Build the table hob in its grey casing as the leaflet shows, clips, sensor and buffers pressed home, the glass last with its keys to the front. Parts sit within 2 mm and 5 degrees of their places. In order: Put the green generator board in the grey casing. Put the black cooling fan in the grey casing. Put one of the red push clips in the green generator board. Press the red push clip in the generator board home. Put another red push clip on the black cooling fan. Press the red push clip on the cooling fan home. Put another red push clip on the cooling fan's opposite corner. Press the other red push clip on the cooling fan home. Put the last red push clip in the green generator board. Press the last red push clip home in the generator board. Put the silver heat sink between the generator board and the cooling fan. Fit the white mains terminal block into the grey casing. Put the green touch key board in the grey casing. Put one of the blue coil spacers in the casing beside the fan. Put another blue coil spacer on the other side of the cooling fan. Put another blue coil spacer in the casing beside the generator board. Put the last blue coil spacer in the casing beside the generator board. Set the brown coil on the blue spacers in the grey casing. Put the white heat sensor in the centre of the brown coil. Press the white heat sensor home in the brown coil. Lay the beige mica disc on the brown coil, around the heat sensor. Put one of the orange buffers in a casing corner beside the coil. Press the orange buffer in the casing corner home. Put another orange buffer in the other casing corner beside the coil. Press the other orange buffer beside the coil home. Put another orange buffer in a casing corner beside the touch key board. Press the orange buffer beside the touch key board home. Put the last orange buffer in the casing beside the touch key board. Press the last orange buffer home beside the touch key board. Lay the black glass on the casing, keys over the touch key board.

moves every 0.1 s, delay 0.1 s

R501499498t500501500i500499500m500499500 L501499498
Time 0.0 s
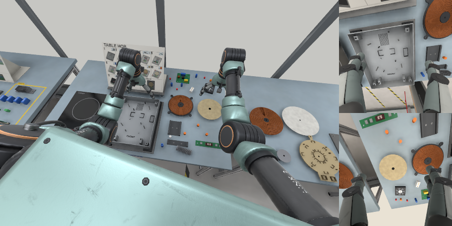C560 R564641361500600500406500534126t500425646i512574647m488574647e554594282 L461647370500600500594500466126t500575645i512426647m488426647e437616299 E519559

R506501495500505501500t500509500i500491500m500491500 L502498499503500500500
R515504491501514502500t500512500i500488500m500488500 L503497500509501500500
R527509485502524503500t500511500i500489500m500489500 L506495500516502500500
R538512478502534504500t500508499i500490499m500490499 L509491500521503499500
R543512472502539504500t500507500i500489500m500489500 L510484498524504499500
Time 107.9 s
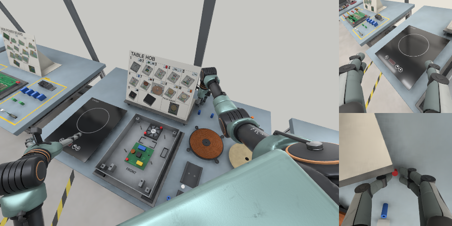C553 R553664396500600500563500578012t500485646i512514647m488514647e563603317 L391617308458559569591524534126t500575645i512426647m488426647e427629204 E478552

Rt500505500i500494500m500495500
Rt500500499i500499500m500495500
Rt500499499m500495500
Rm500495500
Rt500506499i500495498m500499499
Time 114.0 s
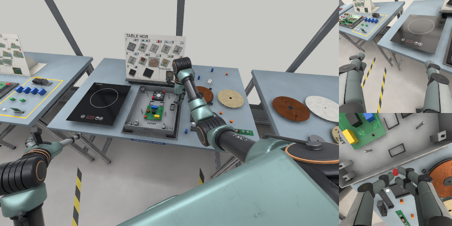C553 R511644382501600500546500589003t500489646i512512648m488505645e535607310 L391617308458559569591524534126t500575645i512426647m488426647e427629204 E478552

R453503494500495501500i500492497
R464513495500496500500
R477522497
R489525498501499501500
R498520499
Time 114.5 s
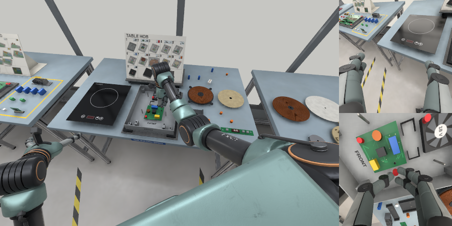C553 R491651380501600499540500592003t500489646i512512648m488505645e525604309 L391617308458559569591524534126t500575645i512426647m488426647e427629204 E478552

R502512499
R502503499500500500500
hold
hold
R501499499
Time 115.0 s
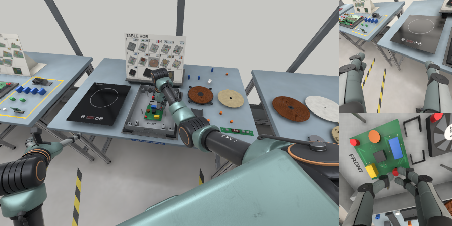C553 R491656380500600500539500592003t500489646i512512648m488505645e525604308 L391617308458559569591524534126t500575645i512426647m488426647e427629204 E478552

hold
R502499499
hold
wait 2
R502502500
R502505501
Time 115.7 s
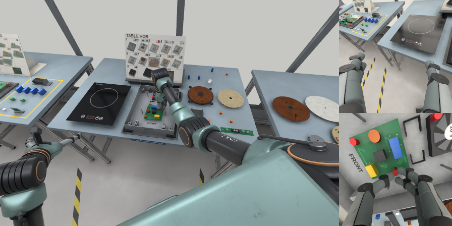C553 R491656380500600500539500592003t500489646i512512648m488505645e525604308 L391617308458559569591524534126t500575645i512426647m488426647e427629204 E478552

R501506500
R501505499
R501505499
R501504499
R500502499
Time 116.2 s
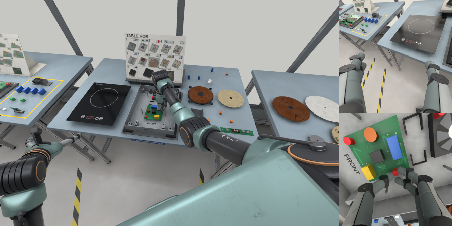C553 R491659381500600500539500592003t500488646i512511648m488505645e526604309 L391617308458559569591524534126t500575645i512426647m488426647e427629204 E478552

hold
hold
hold
Rt500502499i500496498
Rt500501500i500500501
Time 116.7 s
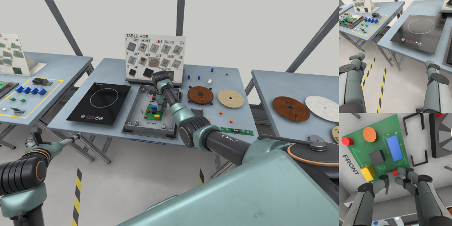C553 R491660381500600500539500592003t500488646i512511648m488505645e526604309 L391617308458559569591524534126t500575645i512426647m488426647e427629204 E478552

Rt500498500i500502500m500502500
Rt500497500i500503500m500503500
Rt500496499i500504499m500505500
Rt500496500i500504500m500506501
Ri500502499m500506501
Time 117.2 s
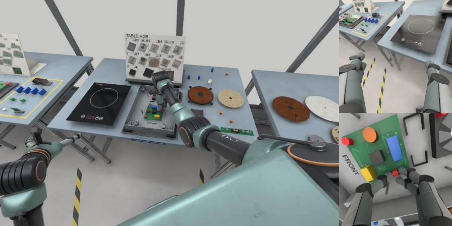C553 R491660381500600500539500592011t500484646i512515647m488510645e526604308 L391617308458559569591524534126t500575645i512426647m488426647e427629204 E478552

R501499499t500499500m500505501
R501497499m500504501
R501493499
R501490499
R501490499
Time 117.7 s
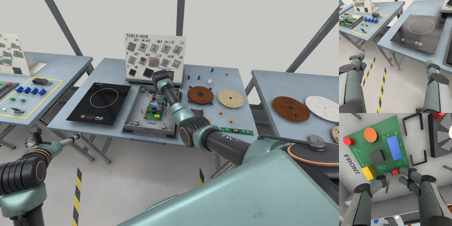C553 R491658381500600500539500592015t500483646i512516647m488515646e526604308 L391617308458559569591524534126t500575645i512426647m488426647e427629204 E478552

R501492501
R501495506
R502497509
R502498510
R502498507
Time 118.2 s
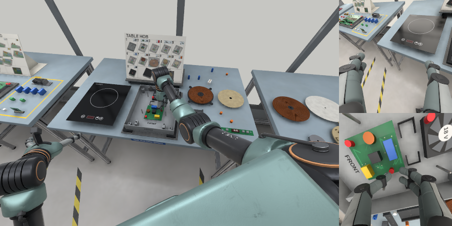C553 R492656384500600500539500592015t500483646i512516647m488515646e526601312 L391617308458559569591524534126t500575645i512426647m488426647e427629204 E478552

R501498503
hold
hold
hold
R501502499
R501504499
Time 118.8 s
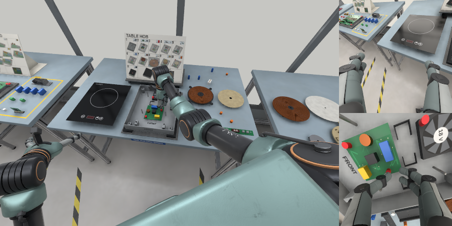C553 R492655385500600500539500592015t500483646i512516647m488515646e526600313 L391617308458559569591524534126t500575645i512426647m488426647e427629204 E478552

R501505499
R501505499
R501505499
R501508499
R501510499
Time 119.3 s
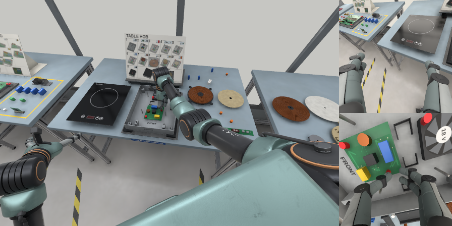C553 R491657386500600500539500592014t500484645i512516647m488515646e526599314 L391617308458559569591524534126t500575645i512426647m488426647e427629204 E478552

R501511500
R501511500
R502510500t500497502
R502505501t500497503
R502500501t500496503
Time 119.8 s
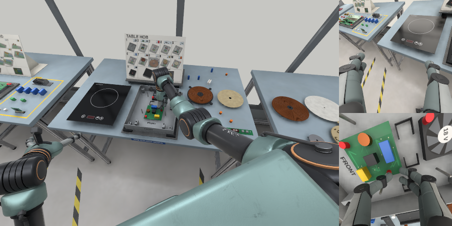C552 R491658386499600500539500592013t500485644i512516647m488515646e525599315 L391617309458559569591524534126t500575645i512426647m488426647e427629205 E478552

R501496500
R501493499
R501493498
Rt500501499
hold
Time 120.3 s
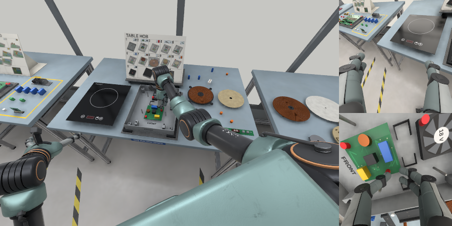C553 R492656385500600500539500592017t500482647i512516647m488515646e526600313 L391617308458559569591524534126t500575645i512426647m488426647e427629204 E478552

Rt500502499
R501497499t500497499i500504500m500505500
R501487499t500488500i500512500m500513500
R502478498500498500500
R509475493500489500500
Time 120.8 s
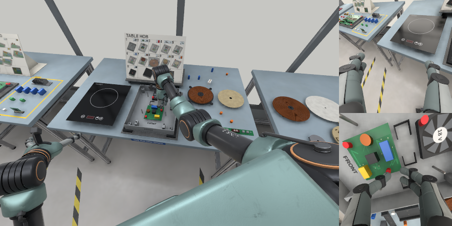C553 R492652385500600500539500592028t500477646i512522647m488522646e526600313 L391617308458559569591524534126t500575645i512426647m488426647e427629204 E478552

R517479487500478500500
R523488484500471500500
R525496482500467500500
R526501481500466500500
R526502482500466500500
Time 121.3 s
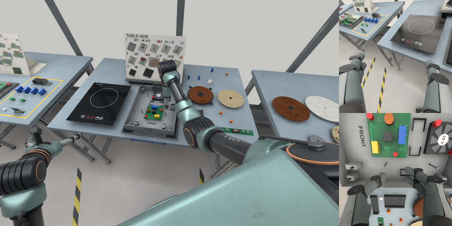C553 R502645378499600501493499600040t500471646i512528647m488528646e533610306 L391617308458559569591524534126t500575645i512426647m488426647e427629204 E478552

R526502481503466500500
R526502480507465501500
R526502480508465501500
R526502481506466499500
R526503482505466498500
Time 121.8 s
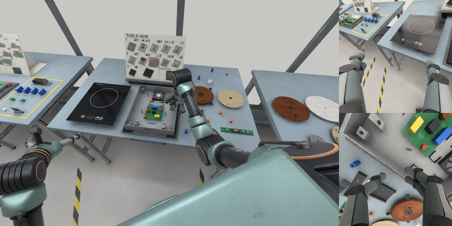C553 R516647368496599510434490574040t500471646i512528647m488528646e547622294 L391617308458559569591524534126t500575645i512426647m488426647e427629204 E478552

R525503482504466497500
R526502482503466497500
R526501482502466496500
R526502481501466496500
R525502481500467496500
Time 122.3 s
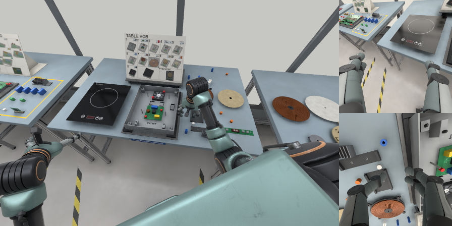C553 R529648359494599513402492519040t500471646i512528647m488528646e565625286 L391617308458559569591524534126t500575645i512426647m488426647e426629204 E478552

R525502482499466496500
R525502483499466496500
R526502482498466495500
R526502481497465495500
R525502482495466495500
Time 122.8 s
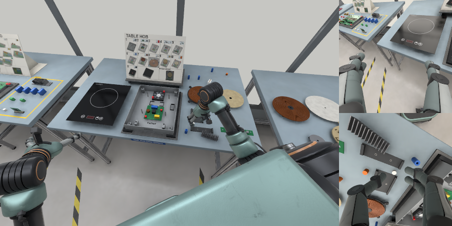C553 R543650349496600508410499456040t500471646i512528647m488528646e586621282 L391617308458559569591524534126t500575645i512426647m488426647e426629204 E478552

R525502482494466495500
R525502482496466496500
R524502482498467499500
R520505484500472500500
R515507488500480500500
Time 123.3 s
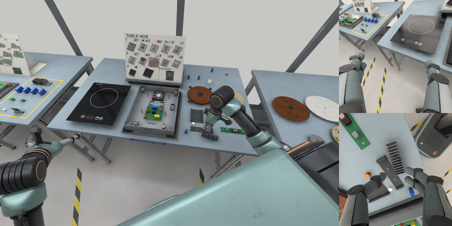C553 R556651339500600500453500412040t500471646i512528647m488528646e606610278 L391617308458559569591524534126t500575645i512426647m488426647e426629204 E478552

R508505493500489500500
hold
hold
hold
hold
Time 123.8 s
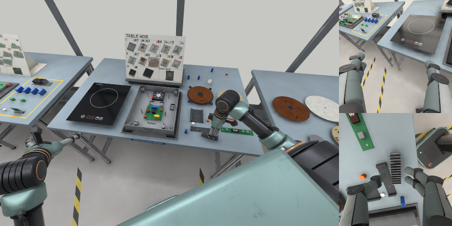C553 R559653337500600500466500406040t500471646i512528647m488528646e610607277 L391617309458559569591524534126t500575645i512426647m488426647e426629204 E478552

hold
R500508499
R500517499
R499520498
R499518498500501500500
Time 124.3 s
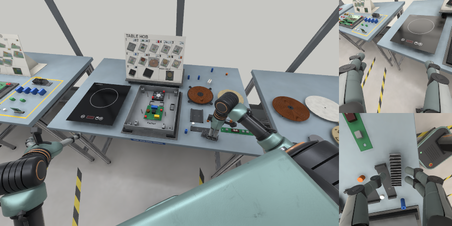C553 R559658337500600500466500406040t500471646i512528647m488528646e606611274 L391617308458559569591524534126t500575645i512426647m488426647e426629204 E478552

R499510499
R500502499
hold
hold
R500499499
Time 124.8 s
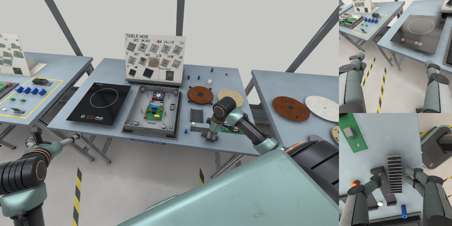C553 R559662337500600500465500406040t500471646i512528647m488528646e605612273 L391617309458559569591524534126t500575645i512426647m488426647e426629204 E478552

hold
R499499499
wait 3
Rt500506500i500495500m500496500
hold
Ri500495500m500496500
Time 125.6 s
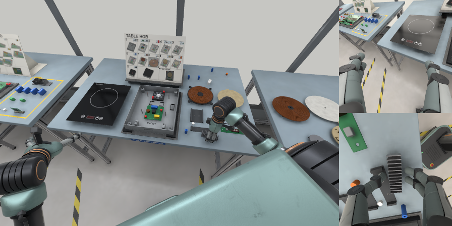C553 R558662337500600500465500406036t500473646i512526647m488527646e604613273 L391617309458559569591524534126t500575645i512426647m488426647e426629204 E478552

Rt500506500i500495500m500496500
Rt500506500i500495500m500496500
Rt500506500i500495500m500496500
Rt500500499i500499500m500496501
Rt500505498i500496499m500498500
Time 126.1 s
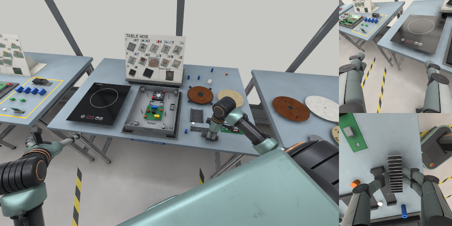C553 R558662337500600500465500406025t500479646i512521647m488522647e604613273 L391617309458559569591524534126t500575645i512426647m488426647e426629204 E478552

Rt500514494i500490496m500492497
Rt500522491i500484494m500487494
R499493499t500523491i500483494m500484494
R499481499t500521491i500483494
R500469499
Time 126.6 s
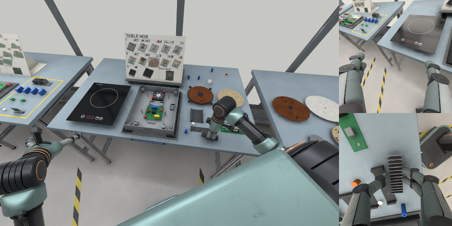C553 R558659337500600500465500406022t500481645i512520647m488521646e606611274 L391617308458559569591524534126t500575645i512426647m488426647e426629204 E478552

R501461499
R500462499
R500469499
R500479499
R500490499
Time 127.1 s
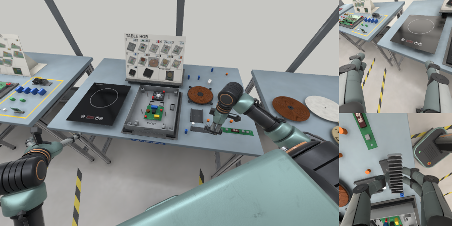C553 R558642337500600500465500406022t500481645i512520647m488521646e614599283 L391617308458559569591524534126t500575645i512426647m488426647e426629204 E478552

hold
hold
hold
B503502505
B511506518
B523513535
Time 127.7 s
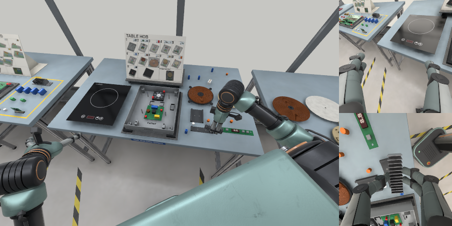C553 R558642338500600500465500406022t500481645i512520647m488521646e612599285 L391617309458559569591524534126t500575645i512426647m488426647e425629205 E478552

B533520551
B538523560
B538524561
B533520553
R503498495 B525515540
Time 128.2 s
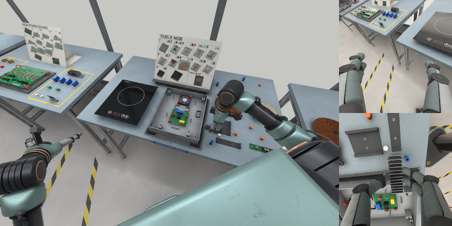C553 R559642337500600499465500406022t500481645i512520647m488521646e612599285 L391618308458559569591524534126t500575645i512426647m488426647e426629202 E478552

B512508521
hold
hold
hold
hold
